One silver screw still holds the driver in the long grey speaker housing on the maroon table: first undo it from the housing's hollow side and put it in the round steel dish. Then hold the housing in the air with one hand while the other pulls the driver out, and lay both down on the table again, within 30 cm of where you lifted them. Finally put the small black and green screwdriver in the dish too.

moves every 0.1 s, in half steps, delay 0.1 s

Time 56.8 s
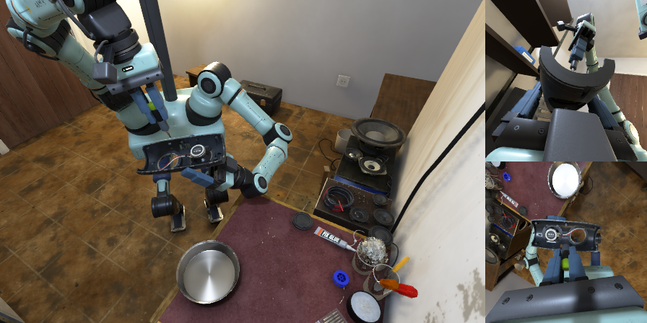C542 R457570355519598508403520484015e391537394 L468596355430431480497475597088e534644437

R442464494529644510500 L540524419553496511500
R440470494529646510500 L540532419553496511500
R442476494531644512500 L539542421553496511500
R442484494531646512500 L537550422551496511500
R442488494531646512500 L537556422551496511500
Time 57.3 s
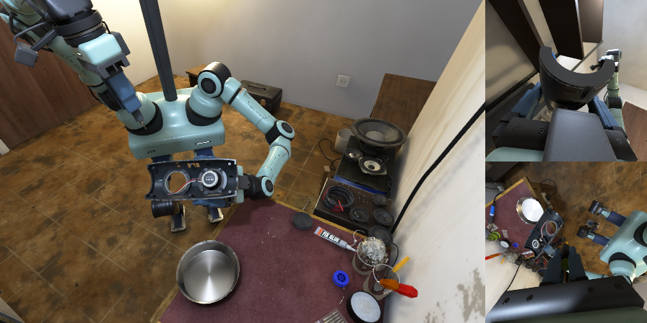C542 R444563354520598508442505582015e386533400 L477603337437440451498438579088e537641437

R442492494529646512500 L537560424551496511500
R446494494527638512500 L534560428549496509500
R460498496519600509500 L525544449535498507500
R476500499512556504500 L514524470
L506508489
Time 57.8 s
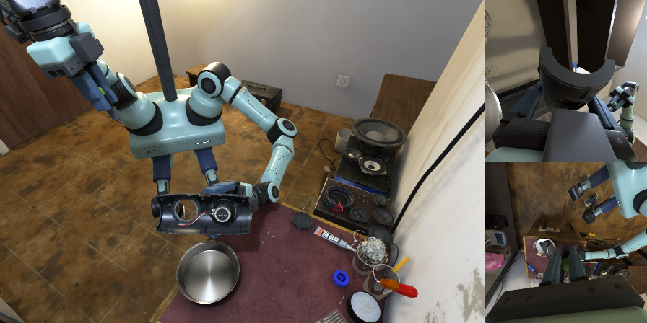C542 R435562353519598508518488598015e382531404 L483613325441452435501419558088e538638436

R498500500502506500500
hold
hold
hold
R500500500510544503500 L500522498518504499500
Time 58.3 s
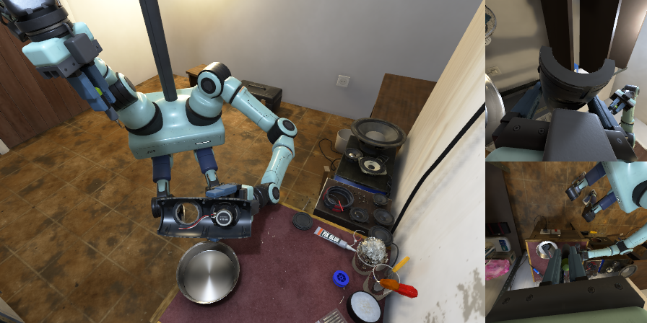C542 R435562353519598508524487596015e382531404 L483614324441453434501418557088e538638435

R500500500517588506500 L501544492537508497500
R500500500525626510500 L501564490551510495500
R500500500527640510500 L502570488557510496500
R500500500529644512500 L502564488559510496500
R500500500529646510500 L502554488559508496500
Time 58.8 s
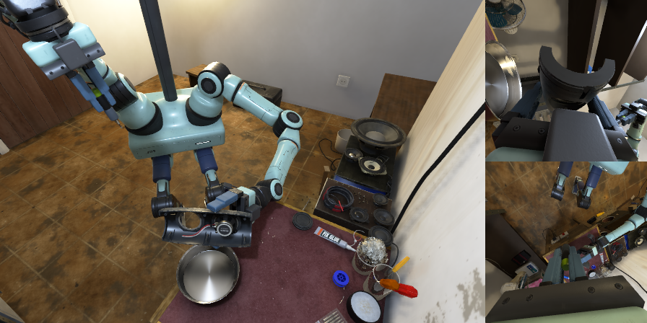C542 R435562353519598508583479551015e382530405 L483625322436476427502404529088e543627436

R500500502529646510500 L502540486559504496500
R500500500529646510500 L498530486559502494500
R500500502529646510500 L498520484559498494500
R500500498531646510500 L498514484559496494500
R500500500529646512500 L500512484559494496500
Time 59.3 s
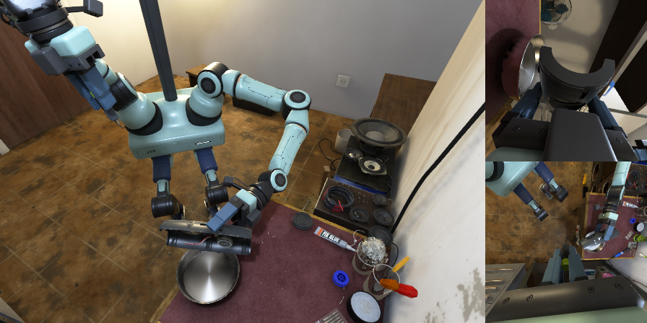C542 R435562353519598508587487453015e382530405 L483631320435509425499401488088e546603431

R500498500529644512500 L500512484559490496500
R500500500529644512500 L501512482559486498500
R500500500527638510500 L501512482557480498500
R500500498521602507500 L503512480554476502500
R500500500512558504500 L505512480552472501500
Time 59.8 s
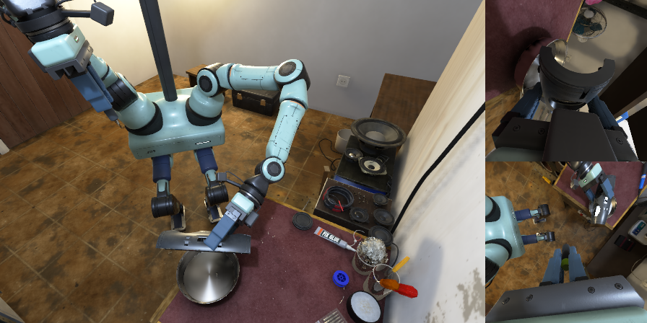C542 R435562353519598508519505402015e383530405 L483634316441538428500412453088e538580423

L507512481550468505500
L507512481548464507500
R498500500500502500500 L507514481545460508500
R500500500 L507514481543458510500
L506516483543458510500
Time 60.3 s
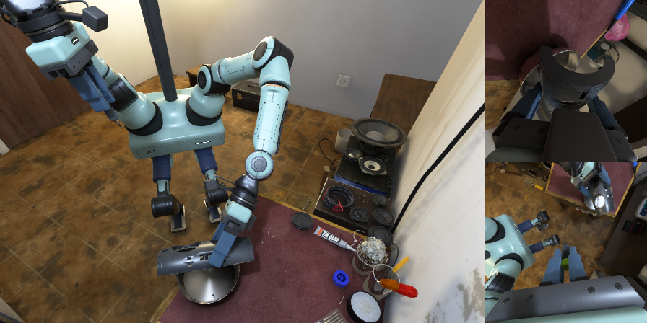C542 R435562353519598508503508400015e383530405 L484637313455559433518432428088e521562415

L506512483539460511500
L506508489529470508500
L503504494
hold
hold
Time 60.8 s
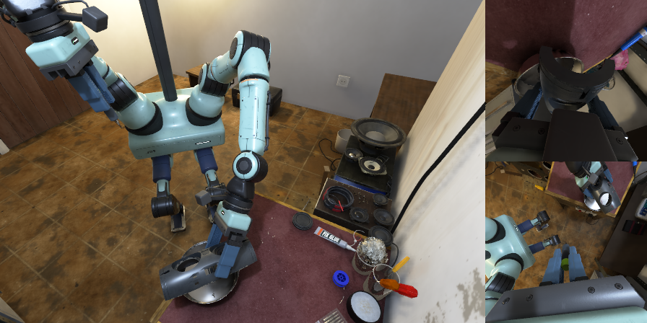C542 R435562353519598508503508400015e383530405 L485639310465570438538450422088e506556409

hold
hold
L502468502498504500500
L507440505494510497500
L520418513487528494500
L533420523479544493500
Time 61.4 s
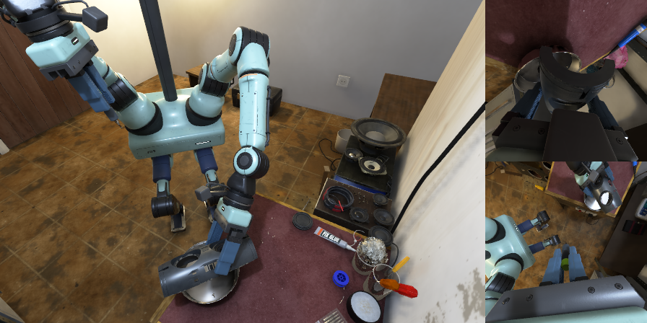C542 R435562353519598508503508400015e383530405 L485634310464570438535449422088e505554410

L546428533471562490500
R504506501500500498500 L551434537465570489500
R527536508498502488500 L553438542459574488500
R553572513495504475500 L552442544453572487500
R576600521495506465500 L550444545447568489500
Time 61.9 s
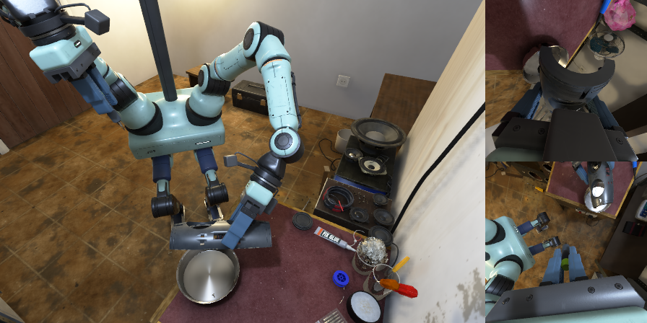C542 R437564353522597508503508400015e382530406 L494620317444561444497431427088e515553417

R583612524494508459500 L548446547441564490500
R586616522494508457500 L544448549437560491500
R586616522494508457500 L542450548432556493500
R586616522494508457500 L539452550430552492500
R586614522494506457500 L535454551426548492500
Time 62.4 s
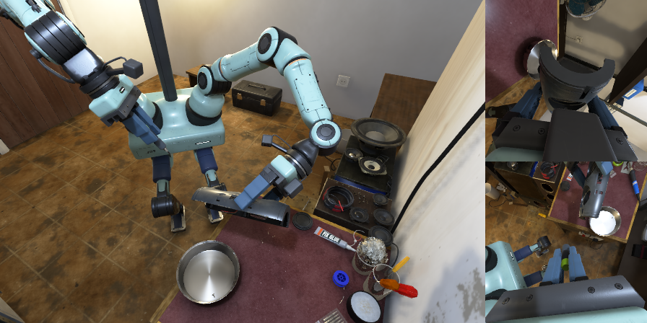C542 R453587357548588503499504400015e376528412 L504609327425544451468410469088e524558422

R588614520494506457500 L533458553424542491500
R586612518494506457500 L529460555422538491500
R583606514496506459500 L527464552424532491500
R581598511495506463500e525540425 L523468550426528494500
R574588506495506467500 L518472545432522495500
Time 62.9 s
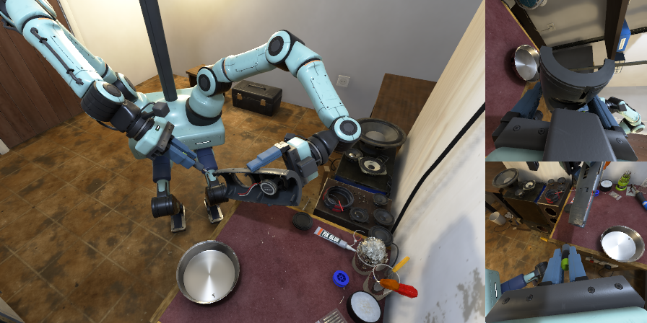C542 R471609361572570498496501400015e379530406 L510601337414525456461412527088e531561427

R566576501496504471500 L515478540440518494500
R559566500498504473500 L511480536446514494500
R557558500497502475500e485596403 L511482536450514493500
R557552500499500478500e494596412 L511484534452512495500
R557548498499500478500e518580430 L509484534452510495500
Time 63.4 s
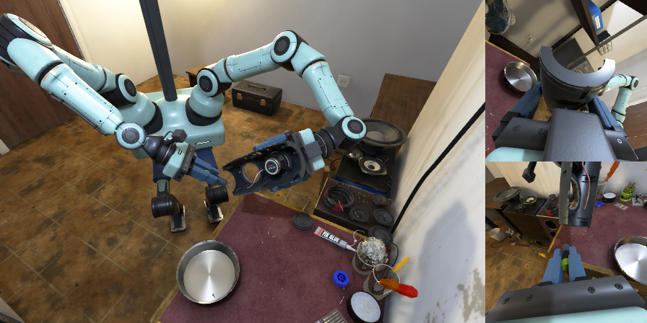C542 R484624362584554495494500400015e380543388 L513597345409511459463432564088e536562432

R559548496499500478500 L510486532452508495500
R566554493497500475500 L509484536448508495500
R580568493496502469500 L512482544436510493500
R590580492497502465500 L513478554424510491500
R594588493497502463500 L514478560417510490500
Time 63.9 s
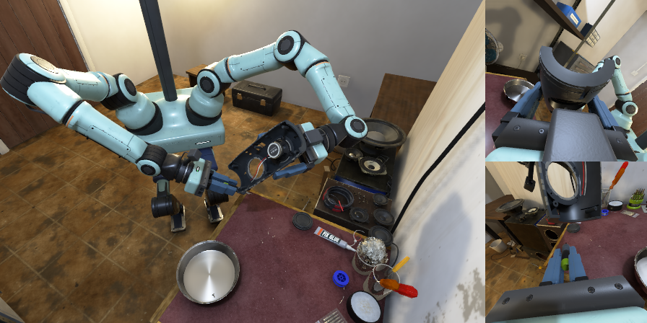C542 R498635361592539494494500400015e387559375 L515594352407501463465462586088e538563435

R582584491496500469500 L513480554424508491500
R555578494497500479500 L507486535450506495500
R529566498
R510554499 L501498506492502499500
R502540500500500498500
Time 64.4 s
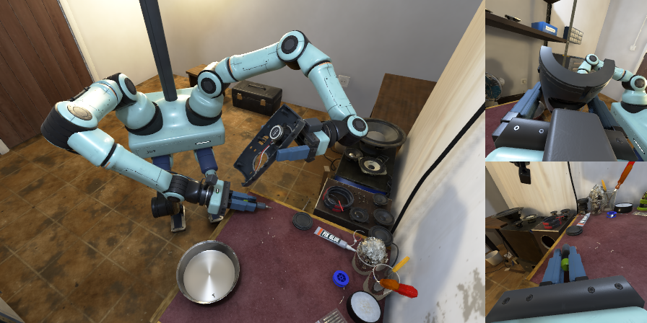C542 R511652360597523493493499400015e401584366 L517591361405491469469500595088e541565440

hold
R498512500500500500515
hold
R500500500500500500500
R500500500
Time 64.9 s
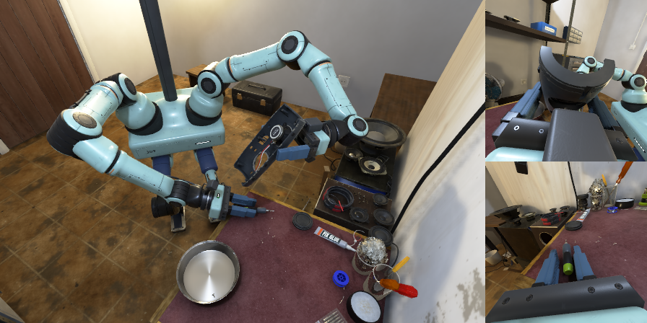C542 R510655360597523494493500400030e401587366 L517591361405492469469500595088e541565440

hold
hold
hold
hold
R475482503
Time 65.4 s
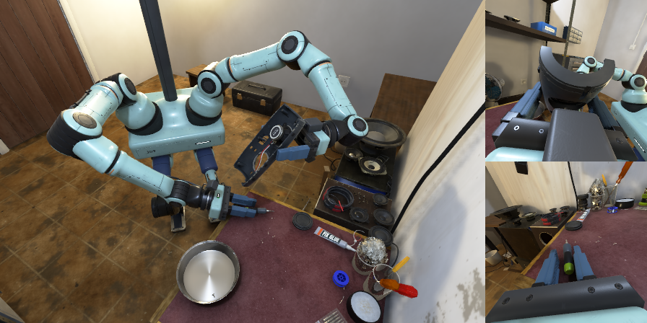C542 R511655360597523494494500400030e401587366 L517591361405492469469500595088e541565440

R449464503500500500516
R427440500500498500500
R420422497500496500500
R417398486500490498500
R416378478500484498500
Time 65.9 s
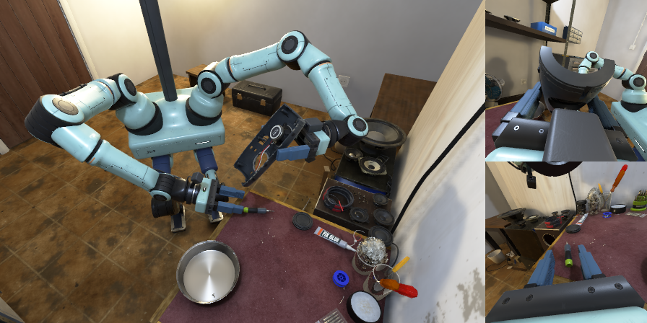C542 R500645360597523494494500400046e393578367 L517591361405492469469500595088e541565440

R417362472500480498500
R419358471500480498500
R435358475500480498500
R454362479500480498500
R488368488500480498500
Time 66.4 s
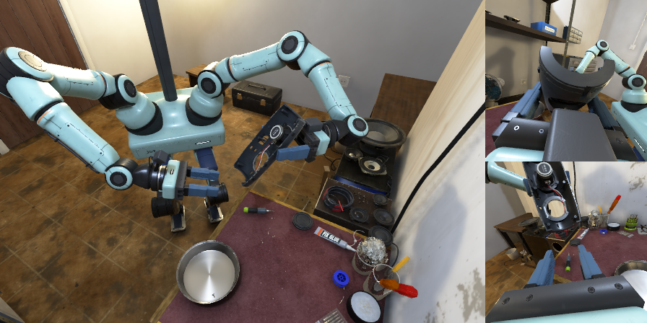C542 R484618355598521507507500400046e380557377 L517591361405492469469500595088e541565440

R519374497500480498500
R550382507501482496500
R573386514501482496500
R590388519501482496500
R598388520500484498500
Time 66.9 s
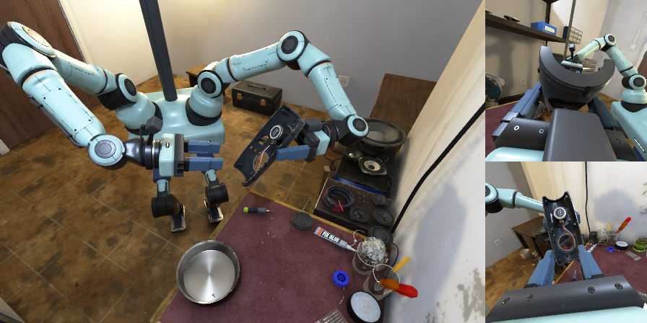C542 R490593355596519520520500402046e382546385 L517591361405492469469500595088e541565440

R600390520500484498500
R594396519500486498500
R568426516500488498500
R539458510502494498500
hold
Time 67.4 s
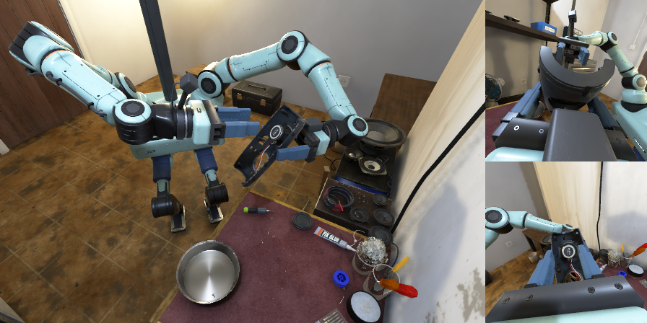C542 R508574359594518530531499405046e393546385 L517591361405492469469500595088e541565440

hold
hold
hold
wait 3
R518516504
R533532509
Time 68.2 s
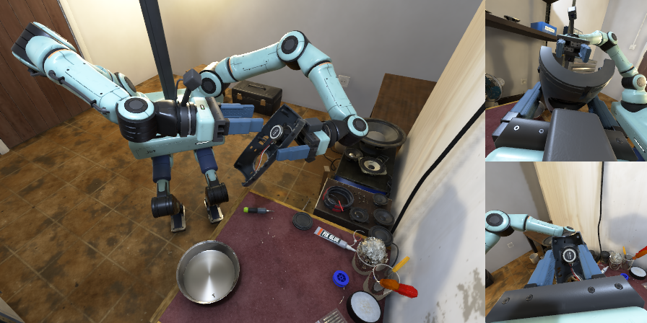C542 R509573359594518530531500405046e395546384 L517591361405492469469500595088e541565440

R549544513
R551544513
R545538512
R537534511
R533530511
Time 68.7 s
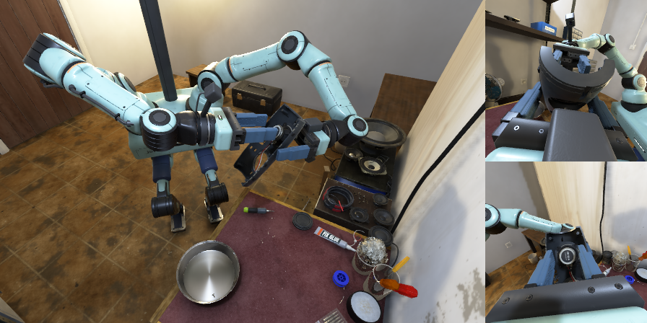C542 R518581362594518531531500405046e401552381 L517591361405492469469500595088e541565440

R529526510
R521518507
hold
hold
hold
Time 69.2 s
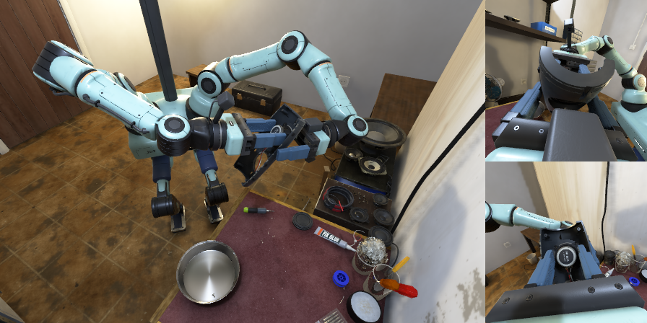C542 R522585363594518531531500405046e404554380 L517591361405492469469500595088e541565440

R500500500500500500460
R500500500500500500460
R500500500500500500464
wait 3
L500500500500500500510
hold
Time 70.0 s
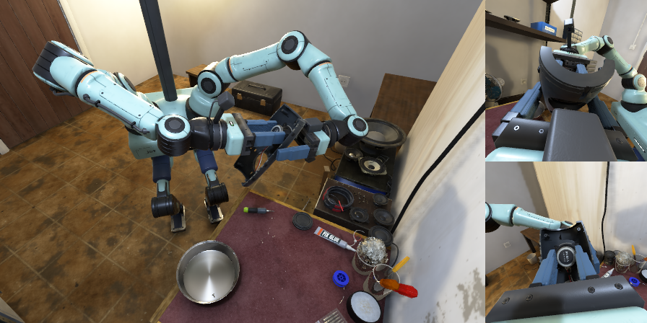C542 R522585363594518531531500405036e404554380 L517591361405492469469500595088e541565440

hold
L500500500
L502494500
L508482503
L514472504
L517466506
L514468504500500502500
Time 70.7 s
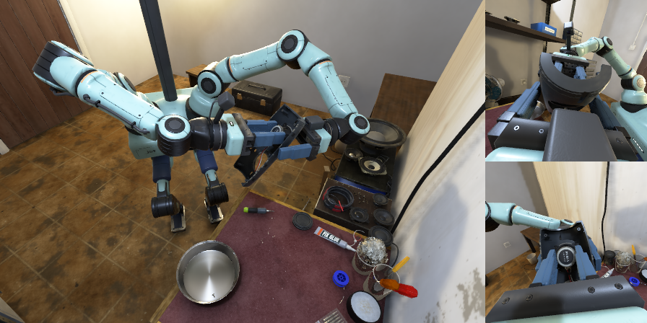C542 R522585363594518530531500405036e404554380 L518589361405492469469500595094e541564440

hold
L504490501
hold
hold
hold
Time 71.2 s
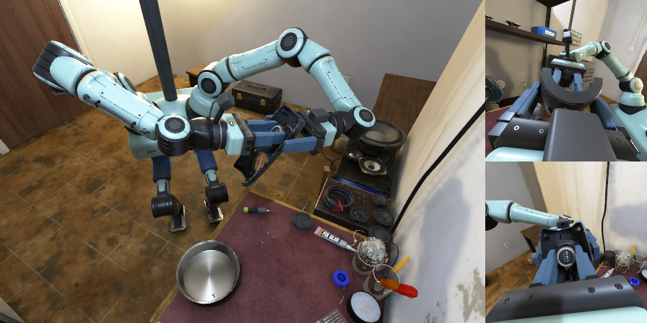C542 R522585363594518530531500405036e404554380 L519585362405491469469500595094e541563441

L500500500500500500460
L500500500500500500460
L500500500500500500460
L500500500500500500490
L500500500500500500490
L500500500500500500490
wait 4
R495494493
R494490485
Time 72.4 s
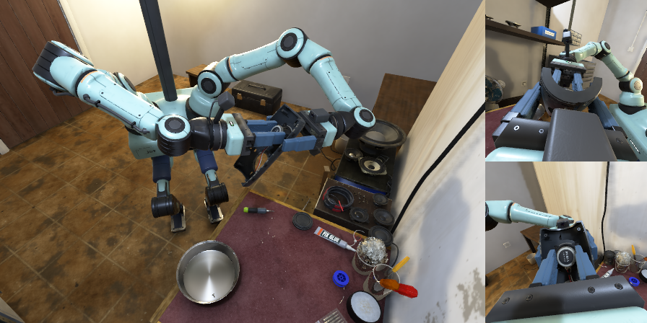C542 R522585363594518530531500405036e404554380 L519585362405491469469500595087e541563441

R493488475
R496488469
R496492469
R496492473
hold
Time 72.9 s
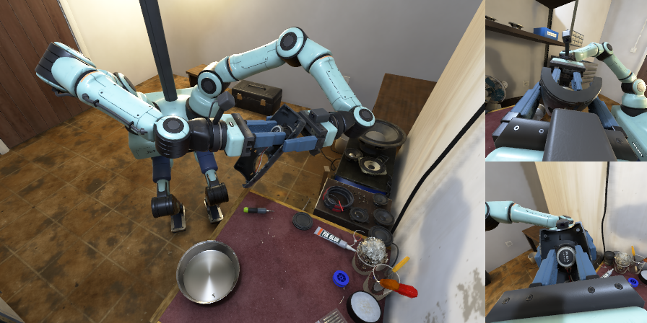C542 R522583360593518532532500405036e405555379 L520585361406491468468500595088e540563441

hold
hold
R495500503
R492500513
R488498516
R487496518
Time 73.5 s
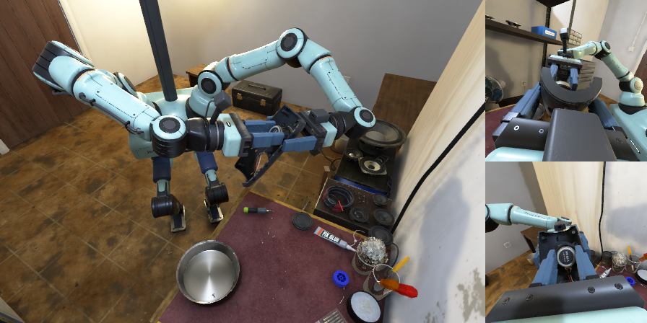C542 R521583360594518531531500405036e404554380 L520585362405491469469500595087e541563441

hold
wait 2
R500500502
hold
hold
R477478493
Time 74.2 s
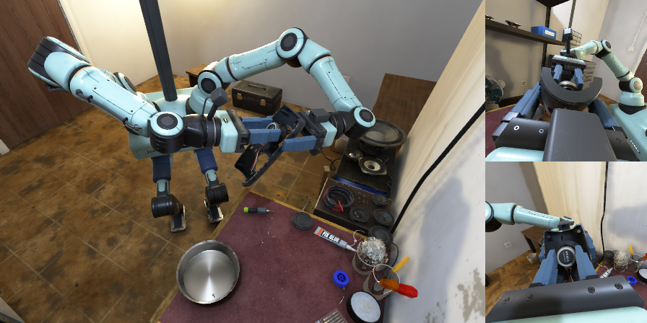C542 R520582362594518530531500405036e402552380 L519585362405491469469500595087e541563441

R450460485
R418454476
R401462474 L500500498504500501500
R387478472 L507506491526496502500
R381490473 L516514484552492505500
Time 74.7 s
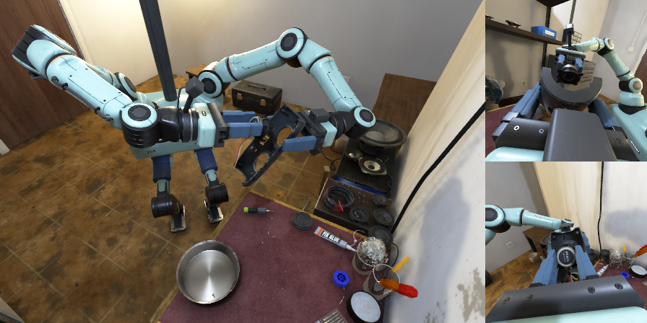C542 R507576359594518530531500405036e395548383 L520585361405491469469499595087e541563441

R387504474500502502500 L523520479574488508500
R401516474501504506500 L526522475583486510500
R425530475502510512500 L528522476585486510500
R449544475501514518500 L526524475585484510500
R473556474503520523500 L526524475585482512500
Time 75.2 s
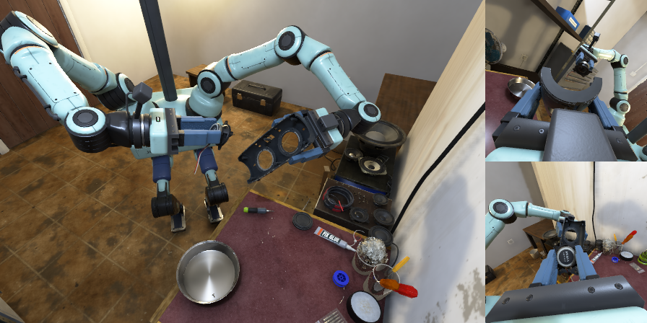C542 R487578353594521527527502404036e383542389 L524589357408504460463452580087e539561439

R491566475502524527500 L526526475585480512500
R508572475504528529500 L526528475583478514500
R515576476503530533500 L526528473583476514500
R519578476503530533500 L526532473581474513500
R519578476503530533500 L524532473581470513500
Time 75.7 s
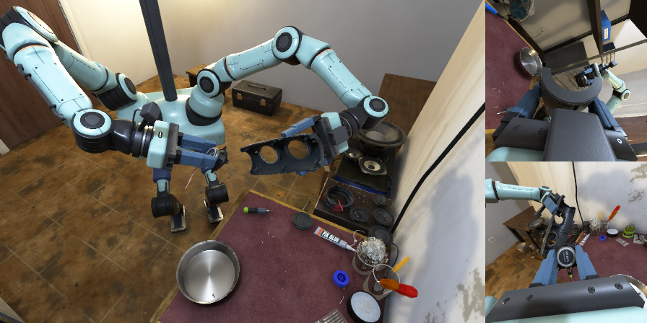C542 R486591348592538512510508401036e383541391 L529594352413521455461414534087e537560436

R519578476503530533500 L522534473579466513500
R519578476503530533500 L522534475579464513500
R519578476503530533500 L522536475577460513500
R519578476503530533500 L520538473577458515500
R517578476503532533500 L518540470573454514500
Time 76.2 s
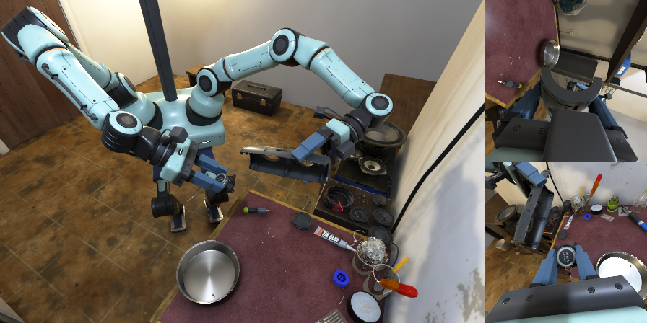C542 R490608344581559496487510401036e390541390 L534601347422539452469408475087e535560432

R517578476503532533500 L518542470570452516500
R517578478503532533500 L516546472568450516500
R517578478503530533500 L516548472567446515500
R517576480503528533500 L514550470565442515500
R519576480502528531500 L513552467563440513500
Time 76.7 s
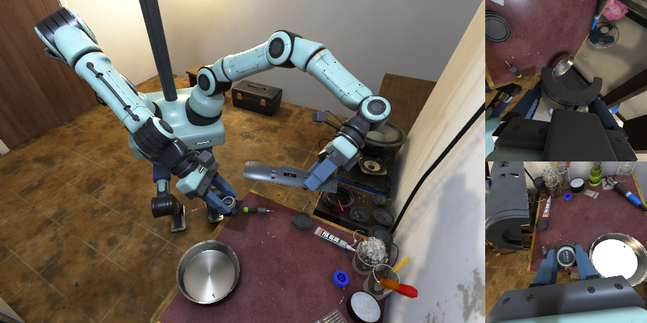C542 R494624339563576482465507407036e406541391 L537610341433556450495430429087e532560428

R525572481502524527500 L513554467559438514500
R529570482501522522500 L511556467555436514500
R537568483501518518500 L511558467550432515500
R542566486502514514500 L509558465546428515500
R550562487 L507560465544426516500
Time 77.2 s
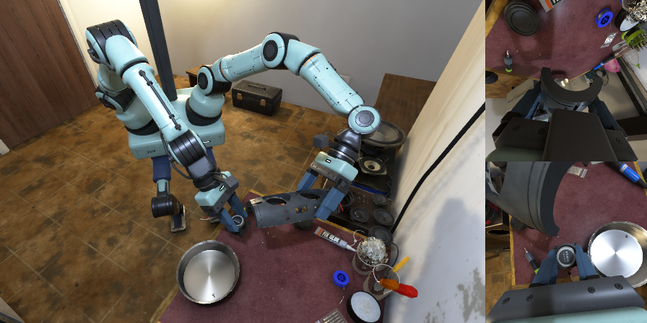C542 R499638335545585475450501413036e427547396 L540621334449570449536464414087e528560423

R554560487 L505562464540424516500
R554556489 L505564464536424515500
R548554491 L505564464531424512500
R533548493 L504568468527428512500
R517542496 L502568472523436509500
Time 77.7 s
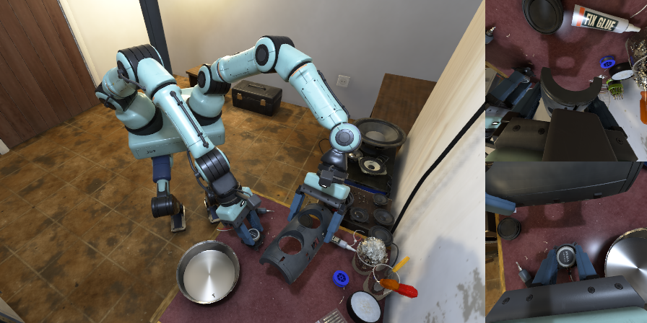C542 R510650333542587474448500415036e440559395 L541634327469579448579490439087e522560418

R506526499 L503572478519450509500
R502514500 L502572484513464506500
L501570490
L501568496504490503500
L500558500
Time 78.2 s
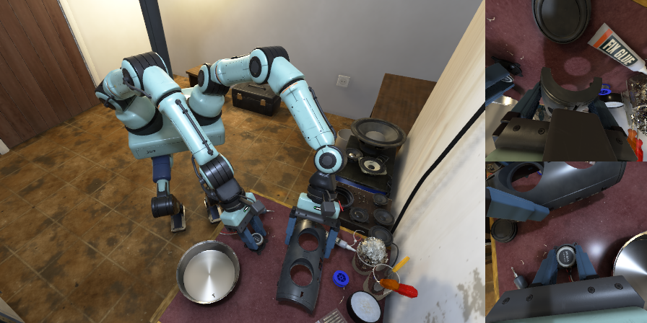C542 R511653333543587474448500415036e442563394 L541650323481584449593500464087e519566410

L500546500
L500530500
hold
hold
hold
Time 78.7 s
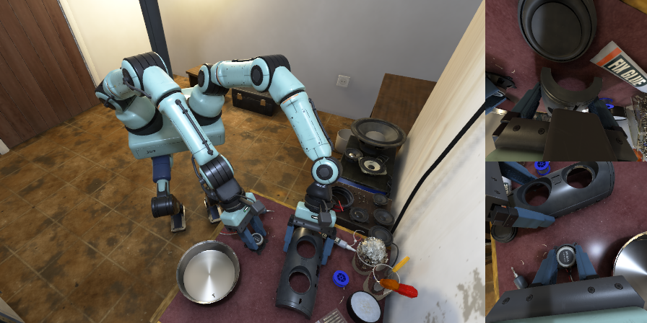C542 R511653333543586474448500415036e442563394 L541656323481584449594500465087e520569409

R500506500500500500519 L500502500500500500510
hold
hold
hold
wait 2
R500472500 L500470500
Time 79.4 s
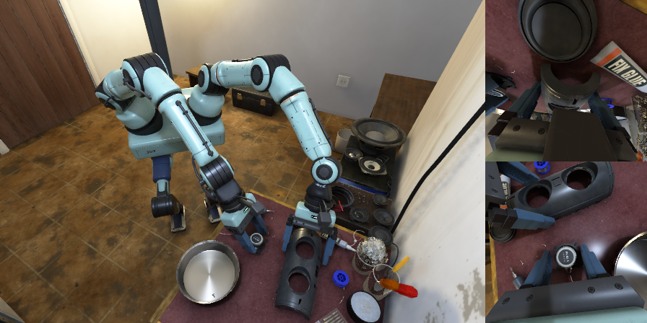C542 R511654333543586474448500415055e442564394 L541656323481584449594500465094e520569409

R497446504500498500490 L500438502
R496430516500492500500 L501410510
R490436531500486498500 L500406528
R485456552499474496500 L502420559
R478474572499464494500 L501432591
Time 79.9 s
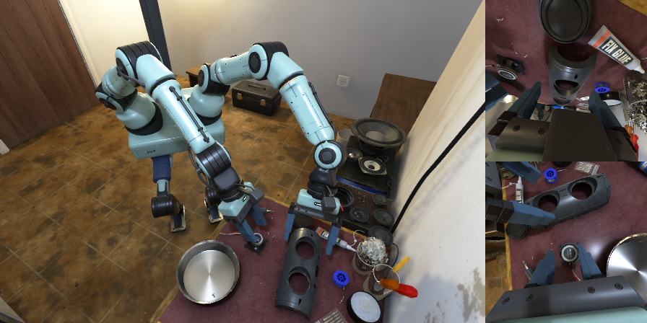C542 R510643336545586476453500412045e437555396 L541642327481584449594500465094e518559414

R473486591497456494500 L503444620
R470494601497450492500 L503452638
R469498607497448492500 L502458646
R469498603497450492500 L501458650
R477498576497464494500 L501458650
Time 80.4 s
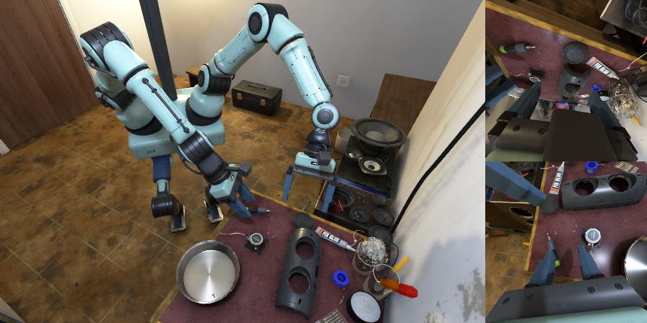C542 R505642353554583490481500402045e425548393 L542632350481584449594500465094e518544430

L502460644
L499472605
L500486559
hold
hold
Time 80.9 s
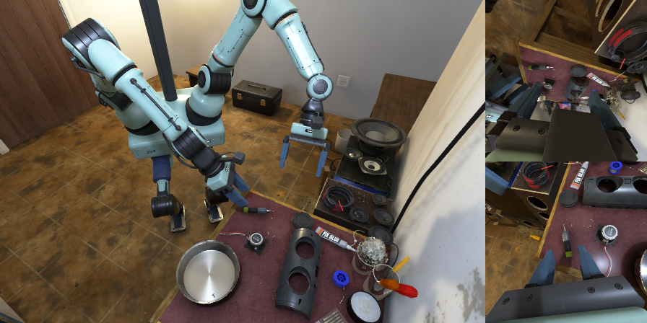C542 R502642361557582495493499400045e418546391 L542626372481584449594500465094e514533448

hold
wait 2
R514520498500498500500
R527538498500496500500
R537554497
R537554497500496500500
